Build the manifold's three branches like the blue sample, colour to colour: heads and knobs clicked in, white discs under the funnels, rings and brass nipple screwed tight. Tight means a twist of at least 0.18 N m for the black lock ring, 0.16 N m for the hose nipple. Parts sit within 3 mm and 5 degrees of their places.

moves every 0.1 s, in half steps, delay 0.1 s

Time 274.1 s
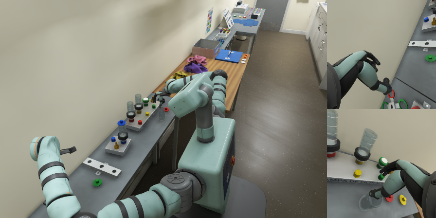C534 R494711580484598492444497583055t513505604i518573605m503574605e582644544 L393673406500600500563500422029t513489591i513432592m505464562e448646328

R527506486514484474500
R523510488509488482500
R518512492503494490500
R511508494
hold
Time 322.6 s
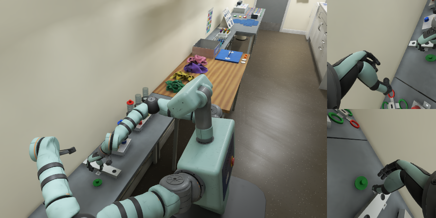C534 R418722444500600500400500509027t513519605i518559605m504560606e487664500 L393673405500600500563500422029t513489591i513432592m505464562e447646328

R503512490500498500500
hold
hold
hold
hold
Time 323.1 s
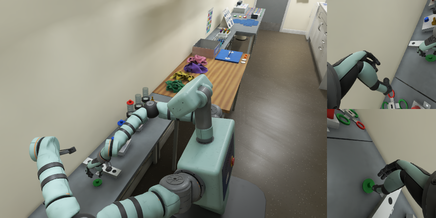C534 R418726440500600500400500508027t513519605i518559605m504560606e487666497 L393673406500600500563500422029t513489591i513432592m505464562e447646328

hold
hold
R503496503
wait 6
R504516501
R504536501
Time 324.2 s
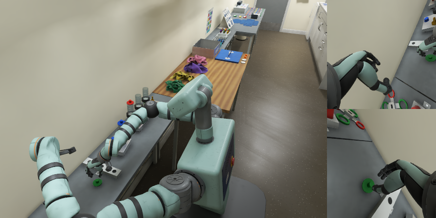C534 R418726441500600500400500508027t513519605i518559605m504560606e487666497 L393673406500600500563500422029t513489591i513432592m505464562e447646328

R504540501
R504534501t500504500i500497500m500496500
R503520501t500506500i500495500m500494500
R503510501t500506500i500495500m500494500
Rt500505500i500495500m500494500
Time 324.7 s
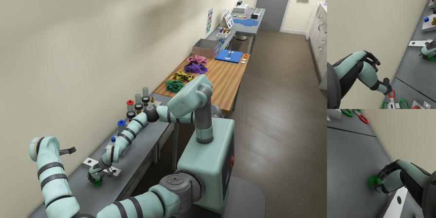C534 R418736441500600500400500508020t513523605i518556605m504555606e487672496 L393673406500600500563500422029t513489591i513432592m505464562e447646328

Rt500505500i500494500m500494500
Rt500505500i500494500m500494500
Rt500503500i500494500m500494499
Rt500503499i500498499m500498499
Rt500508497i499497498m500498498
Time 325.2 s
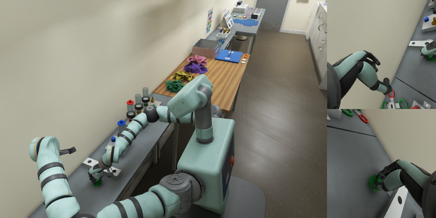C534 R418736440500600500400500508010t513526605i518549606m503549606e487673496 L393673406500600500563500422029t513489591i513432592m505464562e447646328

Rt501513496i499495498m500497498
Rt501513496i499494498m500496498
R503492503t501510497
R505470509t500507498i500495498
R507444521501502502500
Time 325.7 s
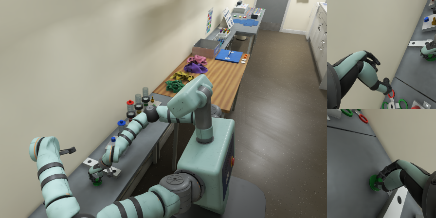C534 R419735441500600500400500508009t513528604i518550605m503550606e487673496 L393673406500600500563500422029t513489591i513432592m505464562e447646328

R513434549500504500500e513456544
R518432576500506500500t501509497e523452562
R518434589500508500500t501510497i499495498e532456567
R519434591500508500500t501511497i499494498
R518434589499508498500m501495498
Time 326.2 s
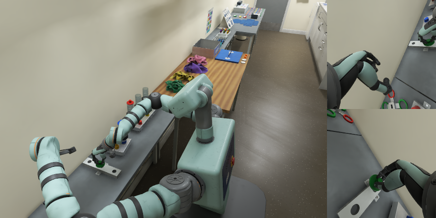C534 R422718458499600500401499513009t513528604i518550605m503550606e492661510 L393673406500600500563500422029t513489591i513432592m505464562e448646328

R518432589499506498500i500493498
R520432588500506500500
R520434588500508500500m500495498
R519434591500508500500
R518432589502508499500t500510497i499495498m500496498
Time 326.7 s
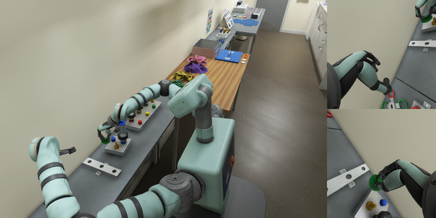C534 R426700482499600500402499519009t513528605i518549605m504550606e505651526 L393673406500600500563500422029t513489591i513432592m505464562e448646328

R518434589501508497500t500508497
R517434587499508498500t500510497
R519434586500506500500t501509498
R520434588501506502500t501510497
R521436590502508499500t501509498i500496499
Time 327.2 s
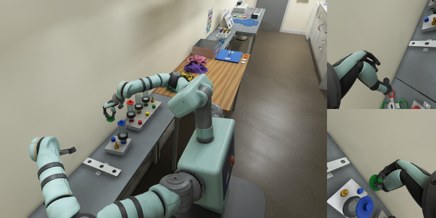C534 R430683507499600500403500525009t512528605i518549605m504550605e518643536 L393673406500600500563500422029t513489591i513432592m505464562e448646328

R521438590502508499500t501510497i500495499
R526450593500508500500t501511496i500494498
R531462595500508500500m500495498
R538478597500508500500
R545492599500508500500e542502517
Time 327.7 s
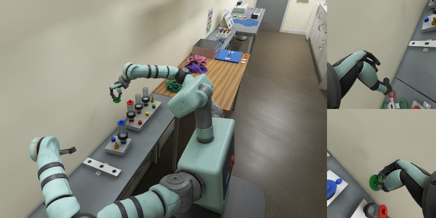C534 R437670533500600500405500532008t513528604i518549605m503550605e530640541 L393673406500600500563500422029t513489591i513432592m505464562e448646328

R549504597500508500500
R550512597502506499500
R550516597502506499500
R550516595500508500500
R550516595500508500500
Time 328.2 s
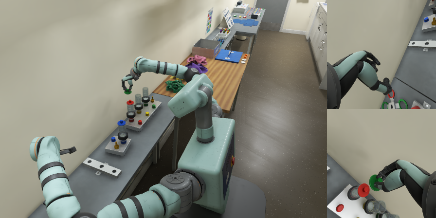C534 R449673560500600500408500539008t513528604i518549605m503550605e543642546 L393673406500600500563500422029t513489591i513432592m505464562e448646328

R550514595500508500500
R550514595502508499500
R550516595502506499500
R550514595501506502500
R548514591501508502500
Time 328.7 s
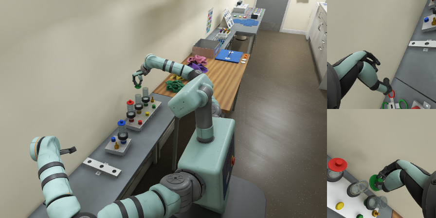C534 R463678587500600499410500545008t513528604i518549605m503550605e550646548 L393673406500600500563500422029t513489591i513432592m505464562e448646328

R544516584502508499500e484508501
R539518571502506499500
R526520546502504499500
R514520523
R506510506t501509497
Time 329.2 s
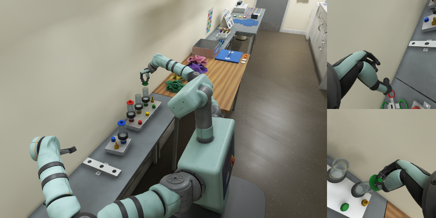C534 R472684606500600500413500549008t513528604i518549605m503550605e548649548 L393673406500600500563500422029t513489591i513432592m505464562e447646328

R502500499t500507498i499496499m501496499
hold
hold
Rm500496498
hold
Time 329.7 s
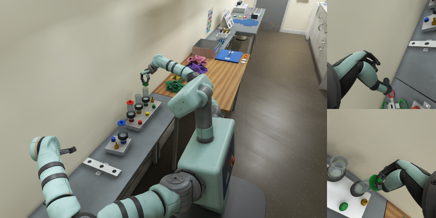C534 R472685607500600500413500549009t513528604i518550605m504550606e548650549 L393673406500600500563500422029t513489591i513432592m505464562e448646328

R502496495
R502496493
hold
hold
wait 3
R501508496
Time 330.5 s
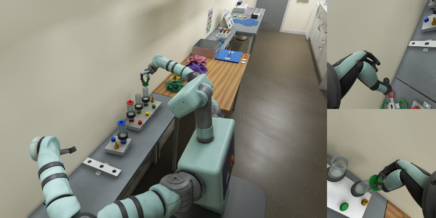C534 R472685606500600500413500549009t513528604i518550605m503550606e548650549 L393673406500600500563500422029t513489591i513432592m505464562e448646328

R498518494
R499520496
R501520497
R501518497
R501514497
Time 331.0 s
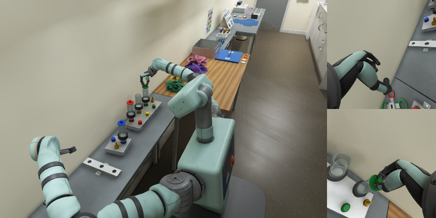C534 R472690606500600500413500549009t513528604i518550605m503550606e549652549 L393673406500600500563500422029t513489591i513432592m505464562e447646328

R501508497
R503500497
Rt501509497i500495498
Rt501510497i500494498m500496498
Rt501511497
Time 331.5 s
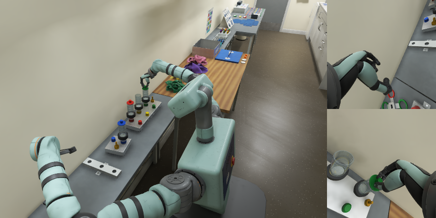C534 R472692606500600500413500549009t513528604i518549605m503550605e549653549 L393673406500600500563500422029t513489591i513432592m505464562e447646328

Ri499494498m500495498
hold
hold
R502498499
Rt501508498i500495499m501497499
Rt500503499i500498499m500499499
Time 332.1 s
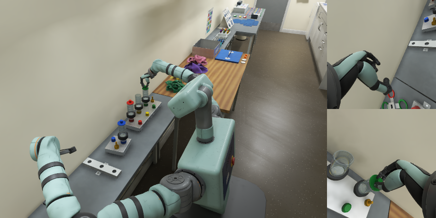C534 R472692606500600500413500549008t513528604i518549605m503549605e549653549 L393673406500600500563500422029t513489591i513432592m505464562e447646328

R502496499t500499500i500501500m500501500
Rt500499500m500501500
Rt500498500i500502500m500502500
R501496497t500498500i500503500m500503500
Rt500495500i500506500m500506500
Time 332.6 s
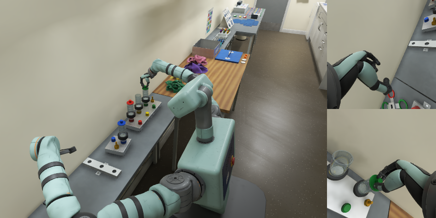C534 R472692606500600500413500549013t512526605i518551605m503552605e549653549 L393673406500600500563500422029t513489591i513432592m505464562e447646328

Rt500494500i500507500m500507500
Rt500496500
hold
R504494499t500499500i500502500
R510478505500502500500m500501500
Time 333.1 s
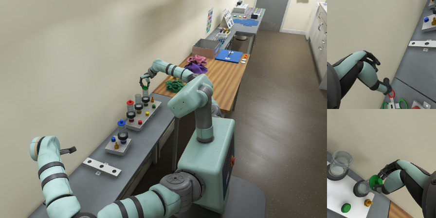C534 R472692606500600500413500549025t512520605i518558605m503559605e549653549 L393673406500600500563500422029t513489591i513432592m505464562e448646328

R522466516500504500500
R546482535500506500500t501499500
R566508551500508500500
R576532550500510500500
R579546538500512500500
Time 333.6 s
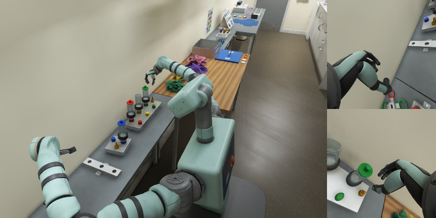C534 R483690615500600500416500554027t513519605i518559605m503560605e550653549 L393673406500600500563500422029t513489591i513432592m505464562e448646328

R580552523500512500500
R578558511500512500500
R578562505500512500500
R575564504500512500500
R575564502500510500500
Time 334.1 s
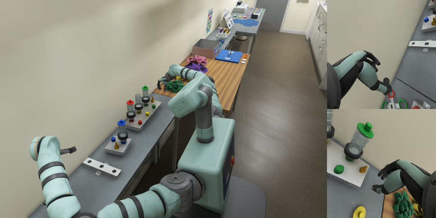C534 R504707621499600500422500563027t513519605i518559605m503560605e566656550 L393673406500600500563500422029t513489591i513432592m505464562e448646328

R573562502500510500500
R565556503500510500500
R553548501500510500500e512502498
R537538498
R521524499
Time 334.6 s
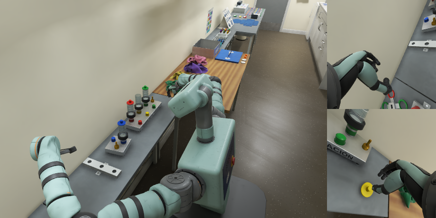C534 R521723622499600500429499570027t513519605i518559605m503560605e576656548 L393673406500600500563500422029t513489591i513432592m505464562e447646328

R510512499
hold
hold
hold
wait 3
R499516498
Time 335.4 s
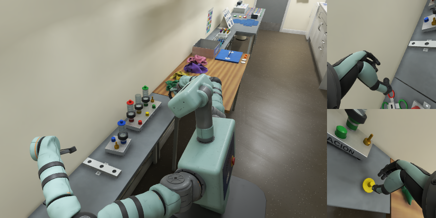C534 R523726622500600500429500570027t513519605i518559605m503560605e576657548 L393673406500600500563500422029t513489591i513432592m505464562e447646328

R500534500
R502538499499500498500
R501532497t500503500i500497500m500497500
R501520497t500506500i500495500m500495500
R501508497m500495500
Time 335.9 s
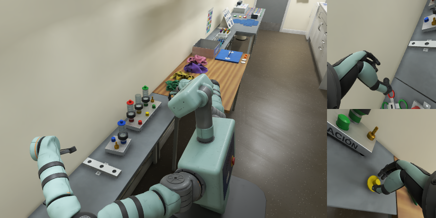C534 R523734623500600499429501570027t513520605i518559605m503559605e574662549 L393673406500600500563500422029t513489591i513432592m505464562e447646328

Rt500505500i500495500m500495500
Rt500505500i500495500m500495500
R501496497i500495500m500495500
Rt500505500i500495500m500494500
Rt499500500i500499500m500494500
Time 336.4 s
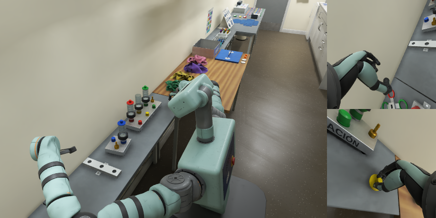C534 R523736623500600500429500570012t513527605i518552606m503551606e574663549 L393673406500600500563500422029t513489591i513432592m505464562e447646328

Rt500503499i500498499m501499499
Rt500508497i499496498m501499498
Rt501512496i499494498
R501492497t500509498i500495499m500498499
R498468494m500497499
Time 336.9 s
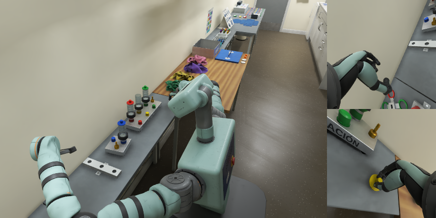C534 R523736623500600500429501570009t513528604i518550605m504550605e574663549 L393673406500600500563500422029t513489591i513432592m505464562e447646328

R492442488i500494498
R479422471
R466412457
R460410450t502509497
R458410451t502510496i499494498m500496498
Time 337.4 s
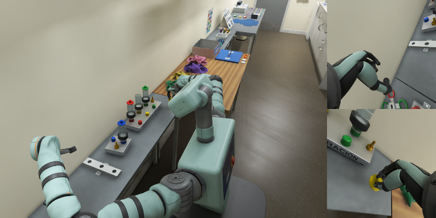C534 R518721617500600500429500570009t512528605i518550605m503550605e578652547 L393673406500600500563500422029t513489591i513432592m505464562e447646328

R458410451t502511496
R458412451
R453414451501500502500i499493498
R447420451
R434432451
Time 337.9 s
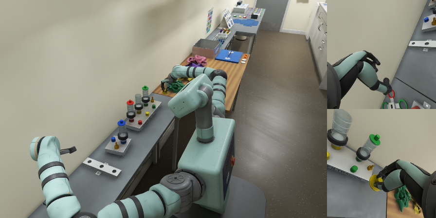C534 R506698604500600500429500570009t513529604i518550605m503550605e581643544 L393673406500600500563500422029t513489591i513432592m505464562e447646328

R424444450
R414458454
R407470456e428520519
R405478459t501509498i500494498
R405482459t501508498m500497499
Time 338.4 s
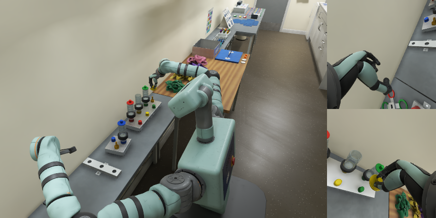C534 R484685592500600500429500570009t513529604i517550606m503550605e570646548 L393673406500600500563500422029t513489591i513432592m505464562e447646328

R413488462t501507498i500495498
R428492468t501508497
R452504478
R476514487
R492510494
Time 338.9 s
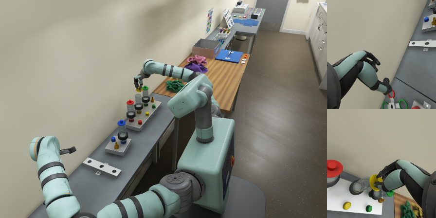C534 R462683583500600500429500570009t513528604i518550605m503550605e551650549 L393673406500600500563500422029t513489591i513432592m505464562e447646328

hold
Rt500507498m501498499
hold
hold
hold
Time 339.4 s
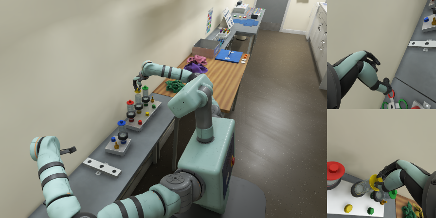C534 R461685582500600500429500570009t513528604i518550605m503550605e550651549 L393673406500600500563500422029t513489591i513432592m505464562e448646328

hold
R504496501
hold
hold
hold
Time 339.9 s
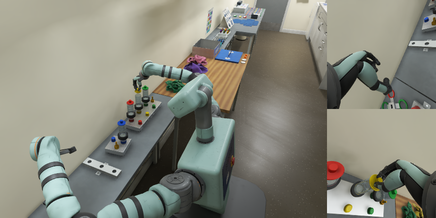C534 R461685583500600500429500570009t513528604i518550605m504550605e550651549 L393673406500600500563500422029t513489591i513432592m505464562e448646328

R501498497
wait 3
R501506497
R501516496
R501522496
R501520497
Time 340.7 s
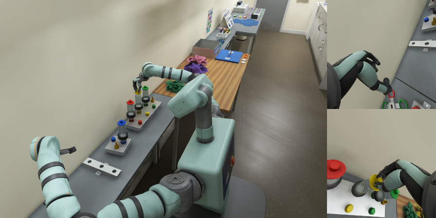C534 R461688582500600500429500570009t513528604i518550605m504550605e550652549 L393673406500600500563500422029t513489591i513432592m505464562e448646328

R501518497
R501514497
R502506499
hold
hold
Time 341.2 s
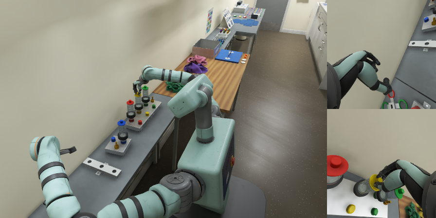C534 R461692582500600500429500570009t513528604i518550605m504550605e551654549 L393673406500600500563500422029t513489591i513432592m505464562e448646328

hold
hold
R503498497
Rt501505499i500496499
R503496497t500502500i500499500m500499500
R501494497t500499500i500501500m500501500
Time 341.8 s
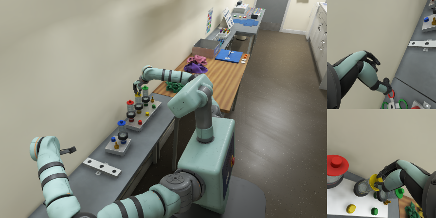C534 R461692582500600500429500570009t513528604i518550605m504550605e551654549 L393673406500600500563500422029t513489591i513432592m505464562e448646328

Rt500499500i500501500m500502500
Rt500498500i500502500m500502500
Rt500498500i500503500m500503500
Rt500495500i500506500m500506500
Rt500495500m500506500
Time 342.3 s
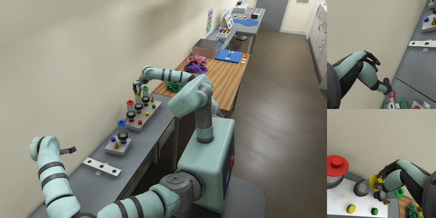C534 R461692582500600500429500570014t513526605i518553605m503553606e551653549 L393673406500600500563500422029t513489591i513432592m505464562e448646328

hold
Rt500497500
R504484499t500496500i499504500m500503500
R506464498t500491500i499509500m500508500
R514446493t500488500i500512500m500511500
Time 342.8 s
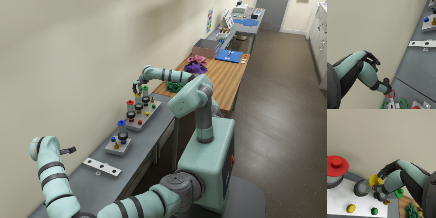C534 R461691582500600500429500570026t512520605i518559605m503559606e551653549 L393673406500600500563500422029t513489591i513432592m505464562e448646328

R529434486i500509500m500509500
R536434481
R535442484
R527454486
R518470490
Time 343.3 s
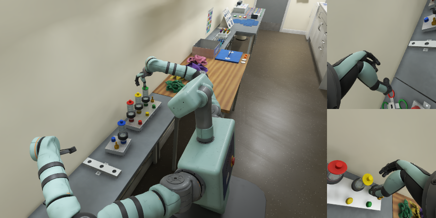C534 R468675579499600500429499570049t512509605i518570606m503570606e557647549 L393673406500600500563500422029t513489591i513432592m505464562e448646328

R511482494
hold
hold
hold
hold
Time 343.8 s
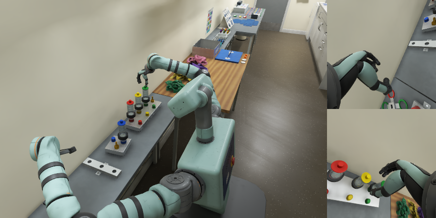C534 R470671578500600500429500570049t512508605i518570606m503570606e558645548 L393673406500600500563500422029t513489591i513432592m505464562e447646328

hold
hold
hold
hold
hold
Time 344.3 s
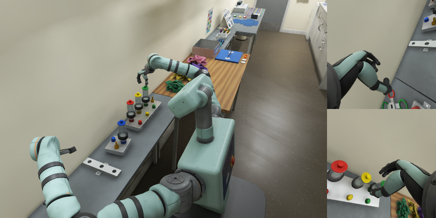C534 R470672578500600500429500570049t512508605i518570606m503570606e558645548 L393673406500600500563500422029t513489591i513432592m505464562e447646328

done
